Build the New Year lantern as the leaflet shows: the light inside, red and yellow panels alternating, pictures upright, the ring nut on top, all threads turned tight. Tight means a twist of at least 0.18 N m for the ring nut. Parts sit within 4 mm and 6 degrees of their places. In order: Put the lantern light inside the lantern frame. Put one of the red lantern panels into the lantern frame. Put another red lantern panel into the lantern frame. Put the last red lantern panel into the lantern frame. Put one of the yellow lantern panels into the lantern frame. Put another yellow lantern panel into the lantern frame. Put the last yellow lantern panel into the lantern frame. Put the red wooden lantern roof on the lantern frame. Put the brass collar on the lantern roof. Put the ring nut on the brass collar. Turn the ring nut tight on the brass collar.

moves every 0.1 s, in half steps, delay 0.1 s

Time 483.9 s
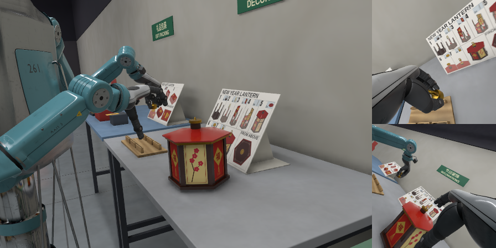C510 R477528449532579553546438564096t515488623i521606624m504606625e404535362 L469533555500600501431501427020t515472624i522437625m504437626e387517552

L570502407498536500500
R502500502 L568498405498536498500
R506498510502496502500 L566494403498536498500
R514498520502494504500 L564492401498534498500
R533516533504492506500 L560492399498532500500
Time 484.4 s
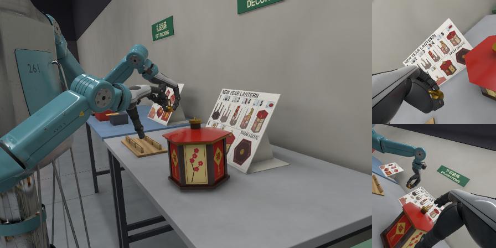C510 R478528450530579554545438565096t515488623i521606624m504606625e405535362 L487533530500600501412500453020t515472624i522437625m504437626e405519548

R549538543504490508500 L558490399498530500500
R559552547502492506500 L556488399498526498500
R563558545 L554488399498524498500
R555564539500504496500e540490525 L550488399498520498500t502490498i499505499
R545568531498510492500e522494524 L544490403498518498500
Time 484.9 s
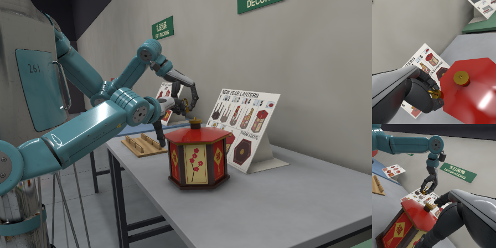C510 R492541462524579557544439566096t515488623i521606624m504606625e421532369 L503530501500600500403500477020t515472624i521437625m504437626e428519532

R526560520496510492500e504500522 L533496421498512498500
R510544510496508496500e494504516 L521504446500506500500
R500526504 L510506474500502500500
R500510502500502498500
L500500500
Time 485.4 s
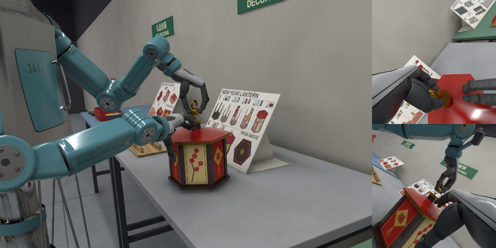C510 R496551465530579553546439565096t515488623i521606624m504606625e421532372 L508531488500600500402500482020t517472625i521437625m504437626e434518524

R500500500
hold
hold
hold
R502500498 Lt499490497i499506498
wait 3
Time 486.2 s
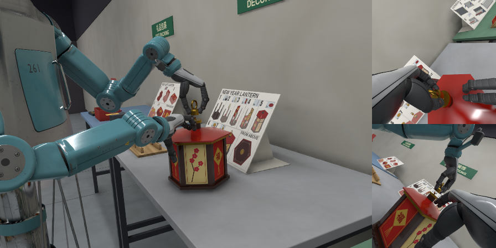C510 R496551464531579554546438564096t515488623i521606624m504606625e421532372 L507531488500600500402500482020t515472624i520437625m504437626e434519524

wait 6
L502500500
hold
hold
hold
R498510500 L498502498500500498500
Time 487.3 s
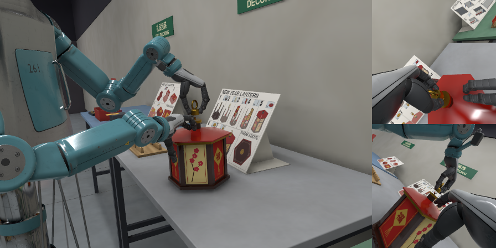C510 R496551464531579554546438564096t515488623i521606624m504606625e421532372 L508531489500600500402500482020t515472624i520437625m504437626e434519524

R496518500498500500500 L498506498
R498520500 L498508498500502498500
R500514500 L498506500
R500512500 L498506500
R500510500 L500508500
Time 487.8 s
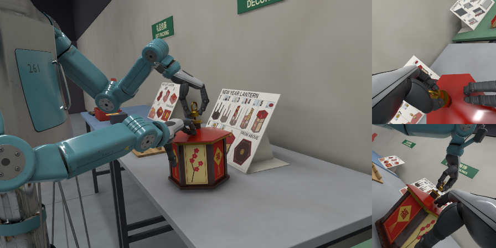C510 R496554464531579553545439565096t515488623i521606624m504606625e421532372 L507532488502600500401502483020t515472624i520437625m504437626e433519525

R500510500 L500508500
R500510500 L500506500
L500506500
Ri500498501m500498501 L502506500
R500508500498500502500m500497501
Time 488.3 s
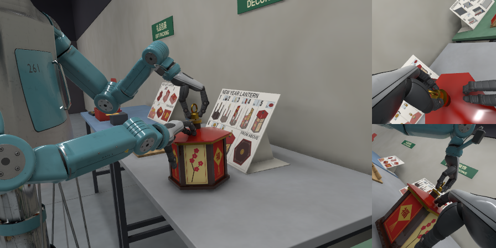C510 R496555464531578554545438564096t515488623i521608624m504608625e421532371 L507534488502600500401502483020t515472624i520437625m504437626e432520525

Ri500497501
Rm500496501
Ri500496501
hold
Rm500495501
Ri500496502
hold
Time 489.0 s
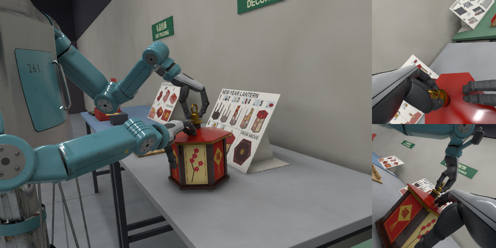C510 R496555464532578554545438564096t515488623i521607624m504608625e421532371 L507534488502600500401502483020t515472624i520437625m504437626e432520525

Rm500495501
Rm500494501
Ri500496501
hold
Ri500496501 L500500500500504500500t500489497i501506498m500506497
L500500500500530502500t500488497i500507498
L500500502500562504500i500507498e495480550
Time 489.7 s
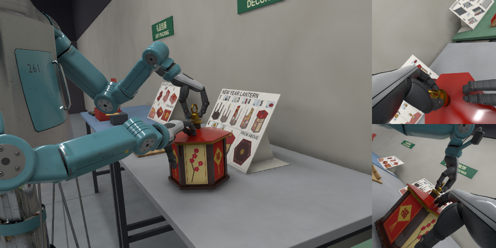C510 R496555464532578554545438564096t515488623i521606624m504607625e421532371 L507534488502600500401502484020t515472624i520437625m504437625e432520525

Ri499496501m499494501 L500500502500588504500
L500500502500600502500
Ri499494501 L500500502498606500500
Ri500493502 L500500502498608500500
Ri500492502 L500500502498608500500
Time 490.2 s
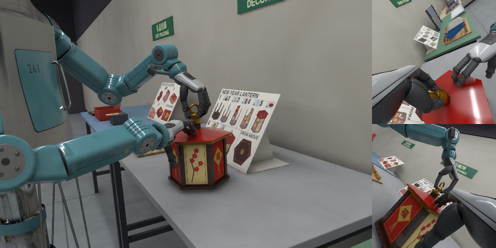C510 R496555464532578554545438564096t515488623i521605624m504607625e421532371 L507534488500600501417499556020t515472624i521437625m504437625e432513538

Ri500491503 L502500502500608500500
Ri500490503 L502500502500608500500
Ri500488503m500495501 L502500502500608500500
Ri500488503 L502500500500608500500
Ri500487503m501496501 L502500500500608500500t499491498i500505499m500504499
